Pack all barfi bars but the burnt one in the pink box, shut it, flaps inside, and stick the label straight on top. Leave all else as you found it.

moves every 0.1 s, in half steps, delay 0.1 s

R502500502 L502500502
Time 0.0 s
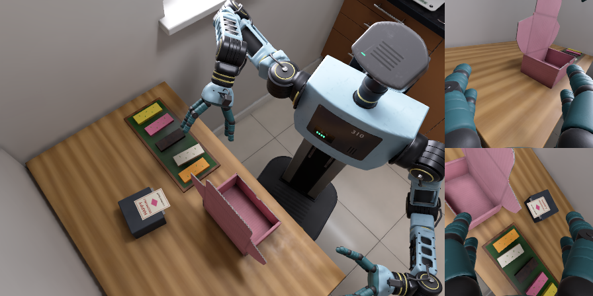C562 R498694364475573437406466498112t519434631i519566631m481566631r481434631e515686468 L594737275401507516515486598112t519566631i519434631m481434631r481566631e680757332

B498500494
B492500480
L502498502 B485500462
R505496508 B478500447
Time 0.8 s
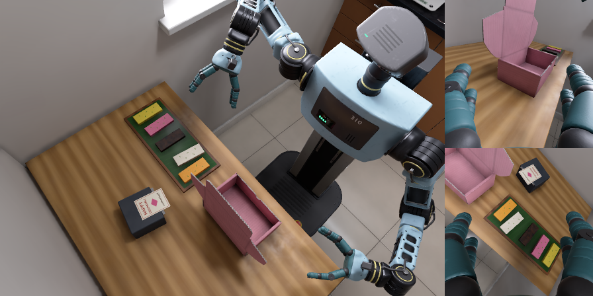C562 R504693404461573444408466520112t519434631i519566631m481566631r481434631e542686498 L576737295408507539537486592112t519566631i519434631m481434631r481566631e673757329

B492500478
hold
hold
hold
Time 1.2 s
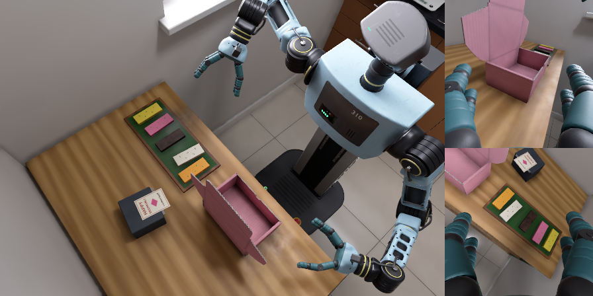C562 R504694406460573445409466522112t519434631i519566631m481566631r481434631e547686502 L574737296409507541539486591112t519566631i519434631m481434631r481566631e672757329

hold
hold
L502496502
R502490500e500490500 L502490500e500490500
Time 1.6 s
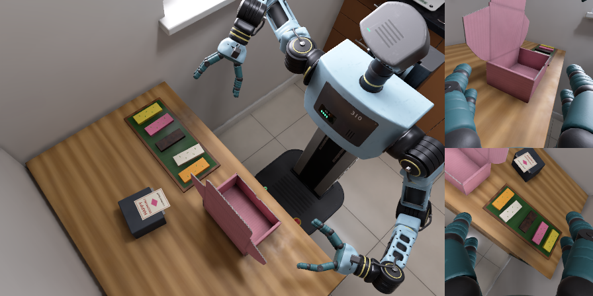C562 R504694406460573445408466522112t519434631i519566631m481566631r481434631e547686502 L574737296409507541539486591112t519566631i519434631m481434631r481566631e672757329

R502476500e500476500 L502476500e500476500
R502458500e500460500 L502458500e500460500
R502440502e496448498 L502442502e500448498
R502430502e492444497 L502430502e500442496
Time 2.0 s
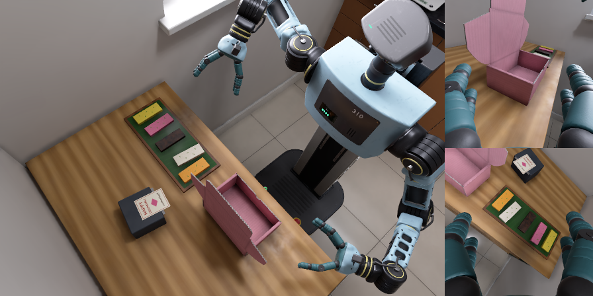C562 R504689406460573445408466522112t519434631i519566631m481566631r481434631e547681502 L574732296409507541539486591112t519566631i519434631m481434631r481566631e672752328

R502430502e492442497 L502432500e500440496
R502436500e496442498 L502436500e500440498
R502440500e500440500 L502440500e500440500
R502438500e500440500 L502438502e500440500
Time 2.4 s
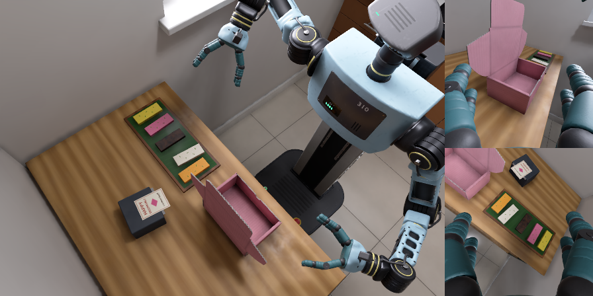C562 R504678406460573445408466522112t519434631i519566631m481566631r481434631e546673502 L574722296409507541539486591112t519566631i519434631m481434631r481566631e672743328

R502440502e500440500 L502440502e500440500
R502438502e500440500 L502440502e500440500
R502440502e502440500 L502442500e500440500
R502440500e500440500 L502440500e500440500
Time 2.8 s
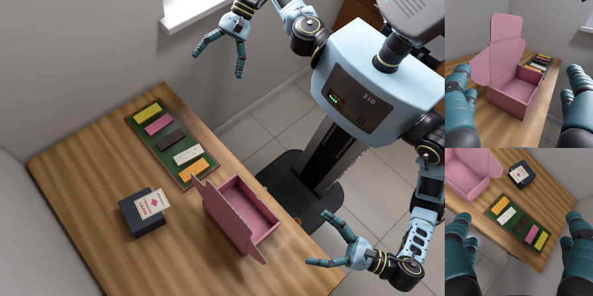C562 R504669406460573445408466522112t519434631i519566631m481566631r481434631e546663502 L574713296409507541539486591112t519566631i519434631m481434631r481566631e672734328

R502442500e502440502 L502442500e500440500
R502452500e508440503 L502450500e500442504
R502466500e511452505 L502466502e501454506
hold
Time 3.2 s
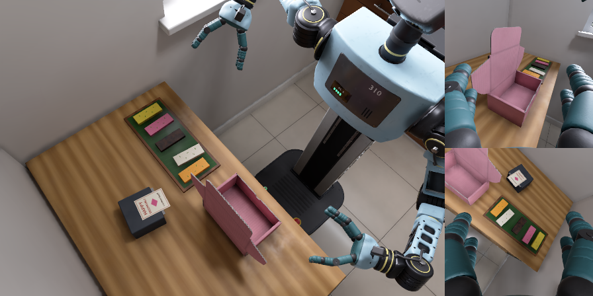C562 R504662406460573445408466522112t519434631i519566631m481566631r481434631e546654502 L574705296409507541539486591112t519566631i519434631m481434631r481566631e672725328

L502492502
hold
hold
hold
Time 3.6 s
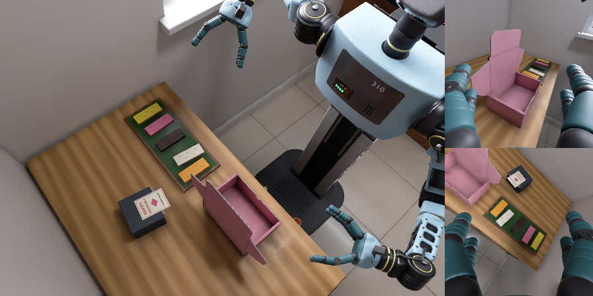C562 R504661406460573445408466522112t519434631i519566631m481566631r481434631e547653502 L574704296409507541539486591112t519566631i519434631m481434631r481566631e672724329

R502498502 L500492500504500502500
L496482502515500505500
L490462505531500509500e497500494
L486440505552502513500e499498490
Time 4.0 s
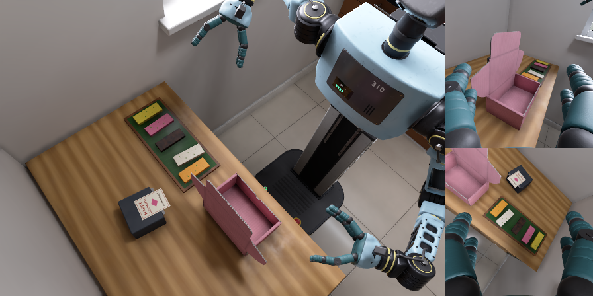C562 R504661406460573445408466522112t519434631i519566631m481566631r481434631e547653502 L573701296409501541540479589112t519566631i519434631m481434631r481566631e671724329

L484416502574504517500e499496486
L483396496598508519500e496496484
L487380485621516520500e494496482
L489372471645526520500e492496481
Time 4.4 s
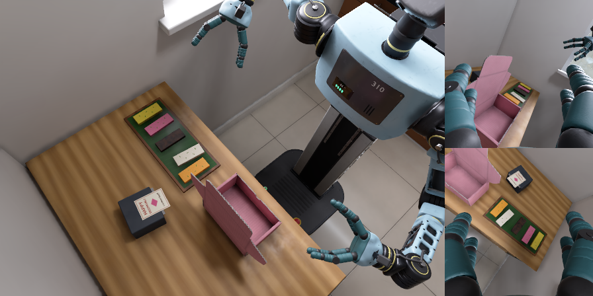C562 R504661406460573445408466522112t519434631i519566631m481566631r481434631e547653502 L570685295412473539547442567112t519566631i519434631m481434631r481566631e671723326

L493372450667538518500e492494479
L495384426688552516500e492494477
L493406404706566514500e490492477
L483438387720582513500e490492475
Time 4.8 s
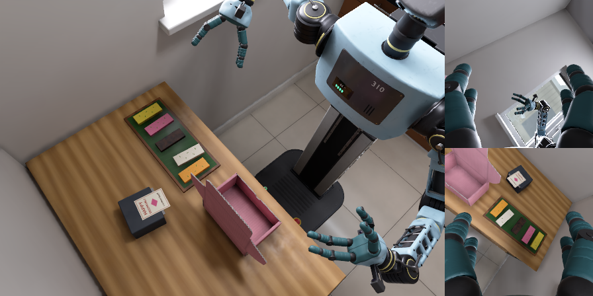C562 R504661406460573445408466522112t519434631i519566631m481566631r481434631e547653502 L569668286422441520559419494112t519566631i519434631m481434631r481566631e670722321

L468482377732596512500e490492475
L448528378742606511500e489490473
L425568393750610510500e487488469
L400584421747606502500e478482458
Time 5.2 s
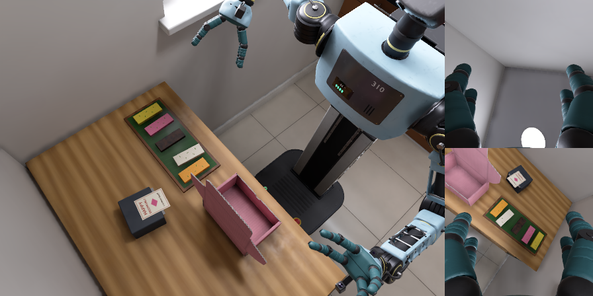C562 R504661406460573445409466522112t519434631i519566631m481566631r481434631e547653502 L563667267425437479530496405112t519566631i519434631m481434631r481566631e668720317

L385584459736596491500e469476445
L385582497723582478500e462470437
L402596524712566465500e464464435
L435634530704546448500e472460440
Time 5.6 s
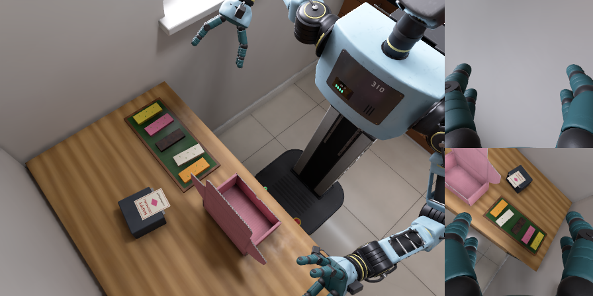C562 R504661406460573445409466522112t519434631i519566631m481566631r481434631e547653502 L545681262408480467495591459112t519566631i519434631m481434631r481566631e663716308

L475668533696530433500e483456445
L516680539683520424500e491456451
L547662550667514421500e496458456
L566626560647510423500e496462460
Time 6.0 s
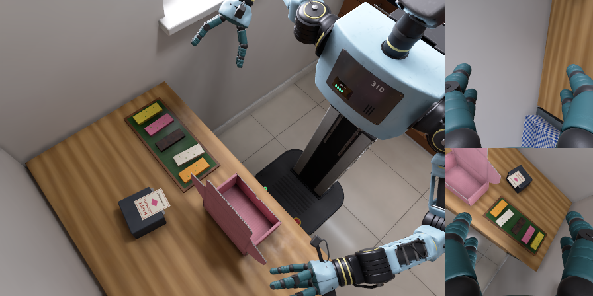C562 R504661406460573445408466522112t519434631i519566631m481566631r481434631e547653503 L543708267408538491528581552112t519566631i519434631m481434631r481566631e661710301

L575588565628510429500e495464466
L574556563606508437500e495468470
L570530554585508447500
L558514543564506458500
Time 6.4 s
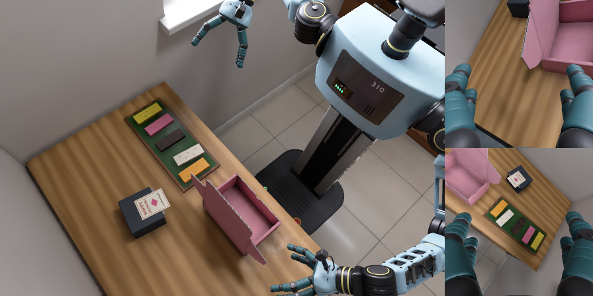C562 R504661406460573445408466522112t519434631i519566631m481566631r481434631e547653503 L554721277425561526549524584112t519566631i519434631m481434631r481566631e661706297

L543506530545506469500
L528502519
hold
L507498505506502495500
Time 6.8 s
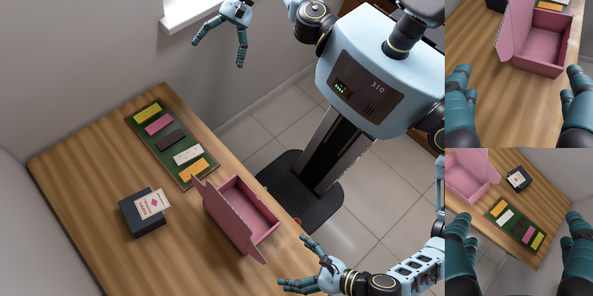C562 R504661406460573445408466522112t519434631i519566631m481566631r481434631e547653502 L559722281434564539552501585112t519566631i519434631m481434631r481566631e661704295

hold
L502498502
hold
hold
hold
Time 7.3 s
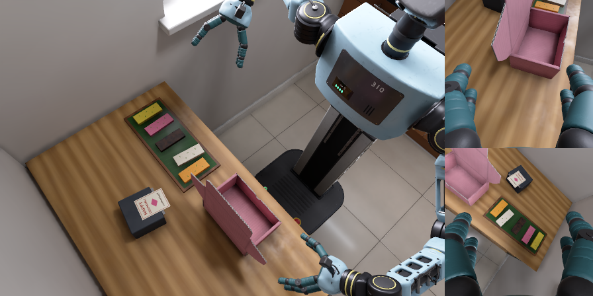C562 R504661406460573445408466522112t519434631i519566631m481566631r481434631e547653502 L559722281435564541553500585112t519566631i519434631m481434631r481566631e660704295

hold
L504498502
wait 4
R504500498498500498500
R505502489493500493500
R511508471486502481500
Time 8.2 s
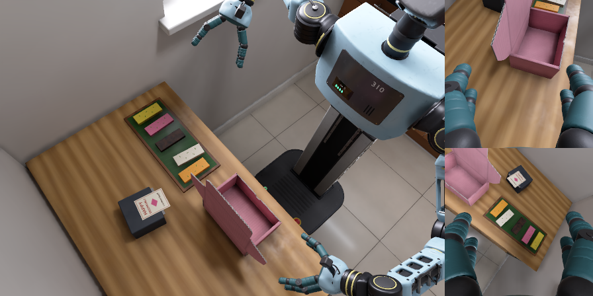C562 R504661406460573445408467522112t519434631i519566631m481566631r481434631e547653502 L560721281435564541553500585112t519566631i519434631m481434631r481566631e661704295

R517514448477506466500
R527522423465510449500e460494480
R536528398455514428500e449494475
R547532381447520405500e441500468
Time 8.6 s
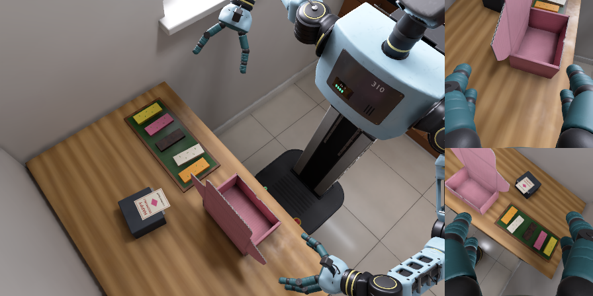C562 R507663398471572437405487528112t519434631i519566631m481566631r481434631e541653500 L560721282435564541553500585112t519566631i519434631m481434631r481566631e661704295

R553534368442528379500e430510459
R557532360441538353500e423524451
R555532358443548327500
R543532361450558300500
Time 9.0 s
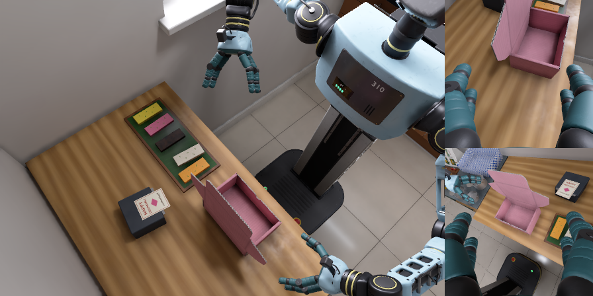C562 R515668377503559419423552536112t519434631i519566631m481566631r481434631e530655493 L560721281435564540553500585112t519566631i519434631m481434631r481566631e661704295

R525538369458568275500
R498548380466574254500e444598439
R466562395471578240500e458614440
R429570414472582229500
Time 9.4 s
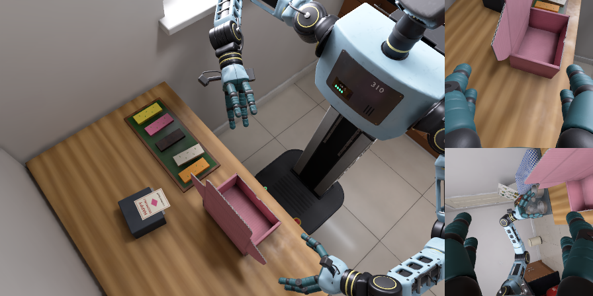C562 R519673356521522405531591527112t519434631i519566631m481566631r481434631e520668483 L560721281435564540553500585112t519566631i519434631m481434631r481566631e661704295

R393576438465584224500e491624449
R362582465457588225500
R343590495444590232500e518620456
R338600524433596241500e528612457
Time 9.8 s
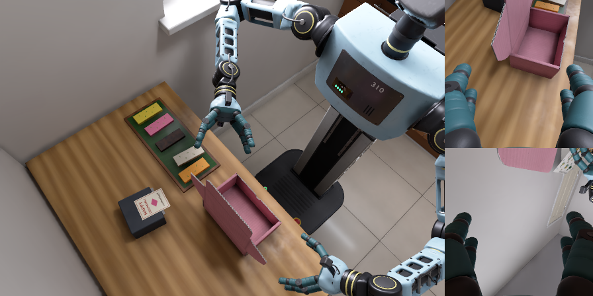C562 R503683346485496401597478486112t519434631i519566631m481566631r481434631e519686476 L560721281435564541553500585112t519566631i519434631m481434631r481566631e661704295

R346616549424600254500e532602459
R368632567419604271500e536592458
R399646578421608289500e538586460
R436652583427610306500e538578460
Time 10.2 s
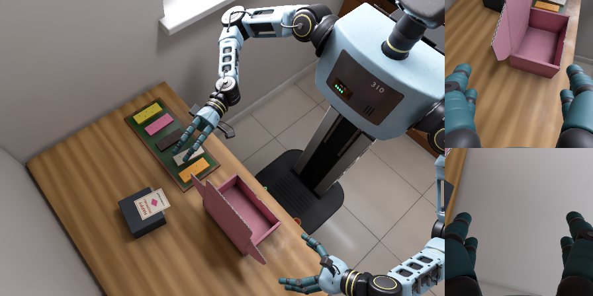C562 R478700352439514422494401487112t519434631i519566631m481566631r481434631e524700470 L560721281435564541553500585112t519566631i519434631m481434631r481566631e661704295

R472652581435608325500e539570462
R505644576445604345500e539560464
R527630568455596366500e537552468
R542610558467584387500e532542473
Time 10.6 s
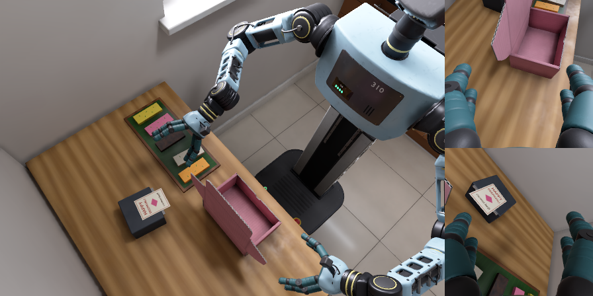C562 R473723365434554447425448542112t519434631i519566631m481566631r481434631e530710466 L560721281435564541553500585112t519566631i519434631m481434631r481566631e661704295

R545588548477572406500e526534475
R544566538485556427500e520526480
R535544527491540449500e515518485
R524526516495524468500
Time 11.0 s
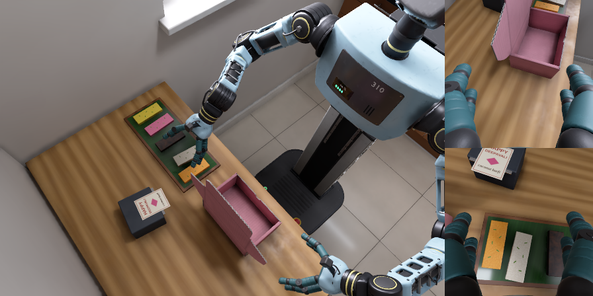C562 R480737372449577461432493573112t519434631i519566631m481566631r481434631e534714463 L560721281435564541553500585112t519566631i519434631m481434631r481566631e661704295

hold
hold
hold
R500500502
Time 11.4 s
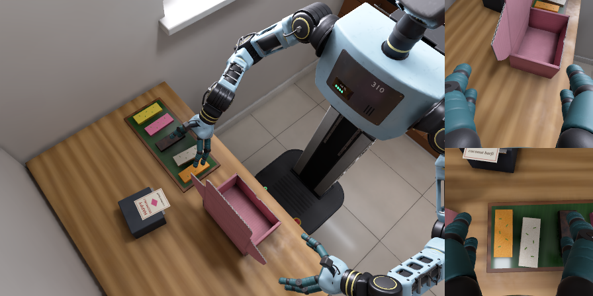C562 R482740373454581463437500578112t519434631i519566631m481566631r481434631e534715463 L560721281435564541553500585112t519566631i519434631m481434631r481566631e661704295

hold
hold
R508508495t500505500i500495500m500495500r500505500 Lt500488500i500512500m500512500r500488500
R515518488t500511500i500489500m500489500r500511500
R520526482t500512500i500488500m500488500r500512500 Lt500489500i500511500m500511500r500489500
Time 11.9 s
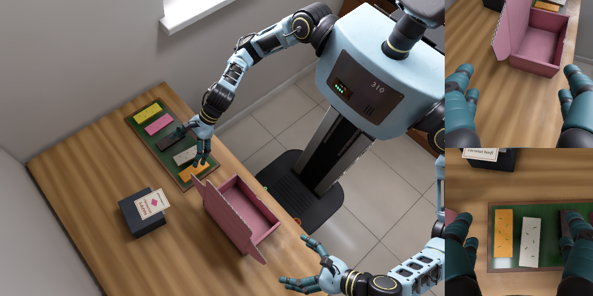C562 R482741373455581463437500578105t519440631i519561631m481561631r481439631e535715462 L560721281435564541553500585098t519556632i519442632m481442632r481558632e661704295

R522530478t500511500i500489500m500489500r500511500 Lt500489499i500510499m500510499r500490499
R522532478t500511500i500489500m500489500r500511500 Lt500489500i500511500m500511500r500489500
R524532478t500511500i500489500m500489500r500511500 Lt500489500i500511500m500511500r500489500
R524532478500502502500t500511500i500489500m500489500r500511500 Lt500488500i500512500m500512500r500488500
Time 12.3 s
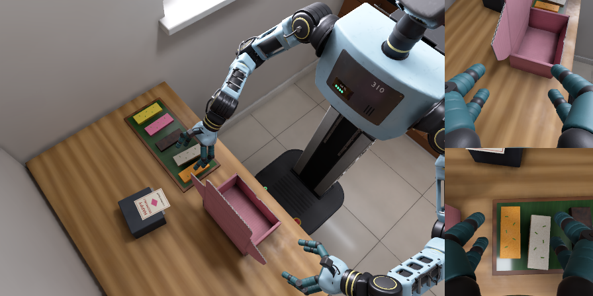C562 R486746369454581463437500578077t519455631i519547631m481547631r481453632e537718460 L560721281435564541553500585073t519543631i519454631m481454631r481545631e661704295

R522530480t500511500i500489500m500489500r500511500 Lt500488500i500511500m500511500r500489500
R517522484t500504500i500490500m500490500r500510500 Lt500488500i500511500m500511500r500489500
R511512493500500500500t500505500i500496500m500496500r500504500 Lt500488500i500512500m500512500r500488500
R506504497t500500499i500500499m500500499r500500499 Lt500488500i500512500m500512500r500488500
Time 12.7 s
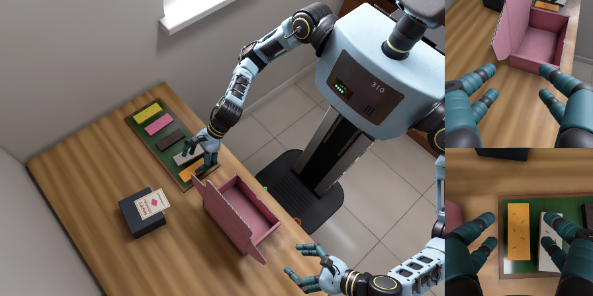C562 R488750366453581464438499579057t519463631i519536632m481537632r481464632e538720457 L560721281435564541553500585044t519528631i519468631m481468631r481532631e661704295

Rt500507499i500491499m500491499r500509499 Lt500494500i500513500m500513500r500487500
Rt500501500i500497500m500497500r500503500 Lt500495500i500506500m500506500r500494500
Rt500507499i500490499m500490499r500510499 Li500506500m500506500r500495500
Rt500499500i500502500m500502500r500498500 Lt500494499i500507498m500507498r500493498
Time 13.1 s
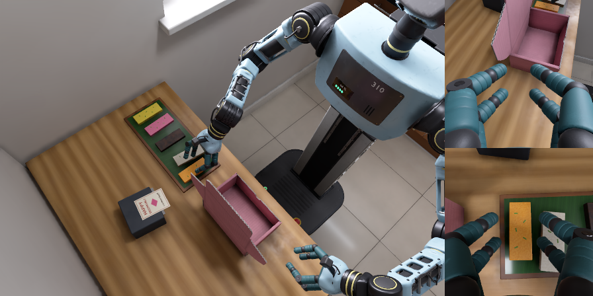C562 R488750366454581464438500578047t519468631i519531631m481532631r481469631e539720457 L560721281435564541553500585026t519520631i519478631m481478631r481522631e661704295

Lt500499500i500502500m500502500r500498500
Lt500501500
R502498504
hold
hold
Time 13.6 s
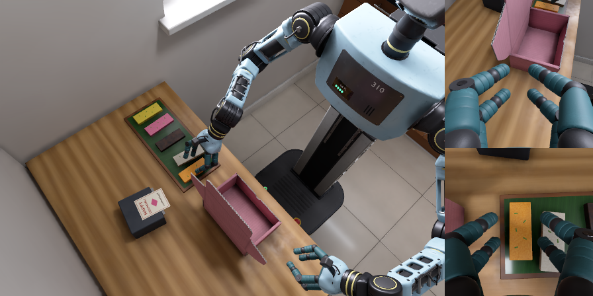C562 R489750366454581464438500578051t519467631i519534631m481534631r481466631e539720457 L560721281435564541553500585022t519519631i519481631m481481631r481520631e661704295

hold
hold
R489528491
R478556482
R476572480500500498500e500506476
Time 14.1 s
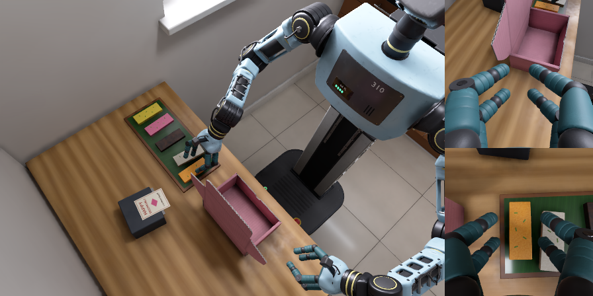C562 R488751366454581464438500578051t519467631i519534631m481534631r481466631e539720456 L560721281435564541553500585023t519520631i519481631m481481631r481520631e661704295

R483566486
R489544495
hold
R500508502
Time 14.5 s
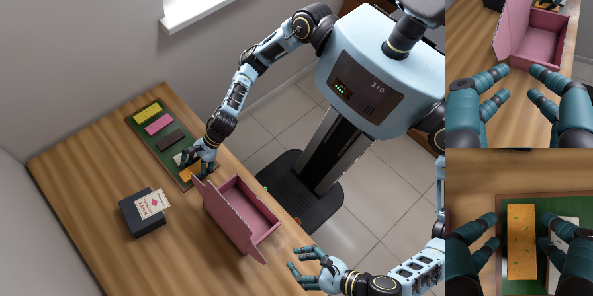C562 R485761363455581464438500578051t519467631i519534631m481534631r481466631e539721454 L560722281435564541553500585023t519520631i519481631m481481631r481520631e661704295

Rt500505500i500495500m500495500r500505500
hold
Rt500505500i500495500m500495500r500505500
Rt500504500i500495500m500495500r500505500
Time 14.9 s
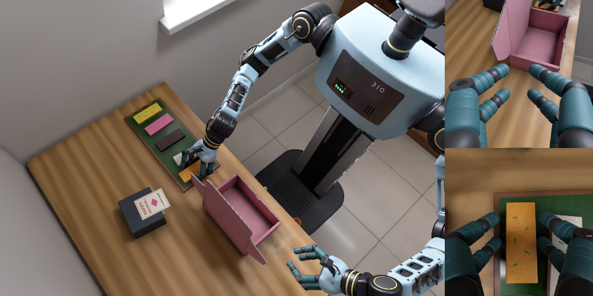C562 R485762363455581464438500578044t519471631i519530631m481531631r481470631e539721454 L560721281435564541553500585023t519520631i519481631m481481631r481520631e661704295

Rt500501500i500499500m500498500r500501500
Rt500504500i500493499m500493499r500507499
Rt500509498i500486497m500486497r500514497
Rt500514496i500479493m500478493r500522493
